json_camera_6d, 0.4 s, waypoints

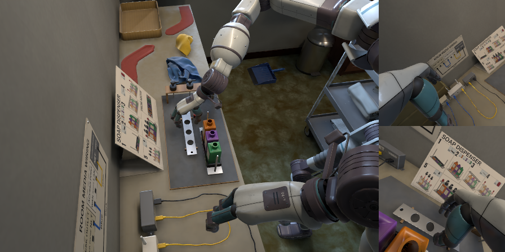R -8 -18 1218, 1 59 80, -99 11 -7, 57, tips 22 19 153, 34 97 155, 9 97 155. L 122 189 533, 0 59 81, 100 1 -1, 119, tips 21 13 152, 30 -130 154, 6 -130 154. Base. Camera 1054, 0 -59 -81
{"right": {"position": [-0.008, -0.018, 1.218], "rotation": [0.126, 0.797, -0.590, -0.992, 0.106, -0.068], "gripper": 0.057, "thumb": [0.022, 0.019, 0.153], "index": [0.034, 0.097, 0.155], "middle": [0.009, 0.097, 0.155]}, "left": {"position": [0.122, 0.189, 0.533], "rotation": [0.016, -0.806, 0.592, 1.000, 0.012, -0.011], "gripper": 0.119, "thumb": [0.021, 0.013, 0.152], "index": [0.030, -0.130, 0.154], "middle": [0.006, -0.130, 0.154]}, "base": [0.000, 0.000, 0.000]}

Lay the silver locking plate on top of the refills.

{"right": {"position": [-0.007, 0.016, 1.262], "rotation": [0.117, 0.798, -0.591, -0.993, 0.097, -0.066], "gripper": 0.057, "thumb": [0.022, 0.019, 0.153], "index": [0.034, 0.096, 0.155], "middle": [0.009, 0.097, 0.155]}, "left": {"position": [0.122, 0.189, 0.533], "rotation": [0.016, -0.806, 0.592, 1.000, 0.012, -0.011], "gripper": 0.119, "thumb": [0.021, 0.013, 0.152], "index": [0.030, -0.130, 0.154], "middle": [0.006, -0.130, 0.154]}, "base": [0.000, 0.000, 0.000]}
